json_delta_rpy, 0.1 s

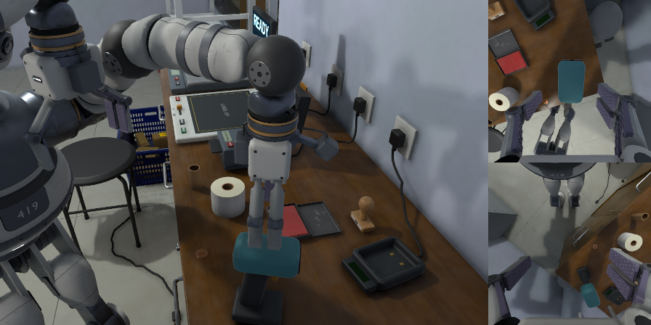R 279 38 307, 0 0 -100, 0 100 0, 120. L 537 132 221, -2 0 -100, 43 -90 -1, 92. Camera 742 -250 601, -45 70 -55, 84 54 -1

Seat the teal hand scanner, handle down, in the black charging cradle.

{"left": {"position": {"x": 0.0, "y": -0.1, "z": 0.0}}}
